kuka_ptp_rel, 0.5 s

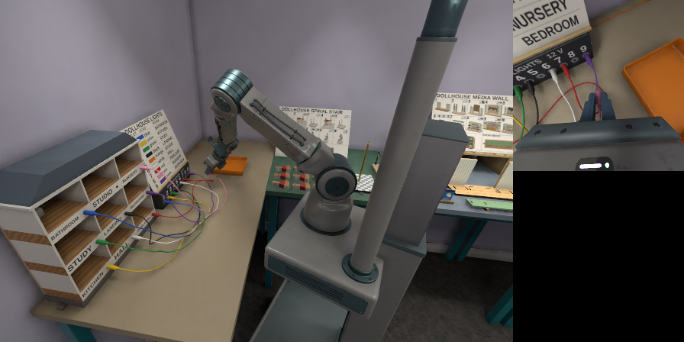R joints -24 50 -46 113 -70 -34 80, 646 -87 864, 56 -1 -83, -1 -100 0, 10. Torso joints 516. Base. Camera -57 652 1426, 45 -75 -49, -86 -52 2

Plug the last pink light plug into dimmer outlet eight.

PTP_REL {A1 5.59, A2 7.19, A3 3.17, A4 -7.30, A5 6.14, A6 -14.95, A7 -18.24}
GRIP(0.2)
